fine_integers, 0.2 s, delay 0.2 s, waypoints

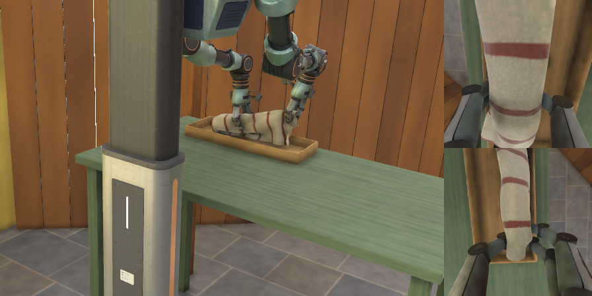R 588 -85 113, 0 27 -96, 100 -1 0, 3, tips 0 -8 144, 12 19 144, -12 5 143. L 579 100 45, 0 -11 -99, -100 0 0, 18, tips 0 9 140, 12 -21 147, -12 -32 148. Base. Camera -1148 -851 660, 81 48 -34, 53 -85 6
58846,-8532,11291,-20832,-20706,-2818,307,0,-829,14375,1152,1866,14394,-1152,512,14294,57914,10035,4456,21665,-21657,1120,1820,0,893,13953,1152,-2069,14741,-1151,-3206,14813,0,0,0

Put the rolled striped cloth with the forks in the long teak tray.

57849,-8341,10201,-20653,-20680,-2995,0,0,113,13970,1152,359,13783,-1151,-264,13914,56714,10116,2897,21658,-21679,1129,320,0,239,13641,1151,-1671,14653,-1151,-3141,14798,6,6,0
